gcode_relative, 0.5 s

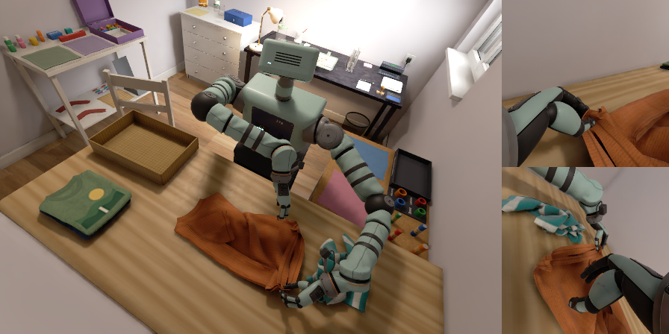R 412 200 99, 0 1 -100, 82 57 1, 38, tips 12 14 104, 18 64 106, 3 65 105. L 619 322 48, 1 -69 -73, -99 9 -9, 0, tips 14 -36 103, 17 -48 105, 4 -47 104. Base. Camera 873 245 794, -62 -24 -75, -49 86 12

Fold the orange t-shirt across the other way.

T1 G91 G1 X1.8 Y-92.7 Z12.3 A-0.4 B0.9 C-10.0 S39.1
T2 G91 G1 X0.0 Y9.6 Z-2.3 A-4.0 B1.4 C1.4 S0.0
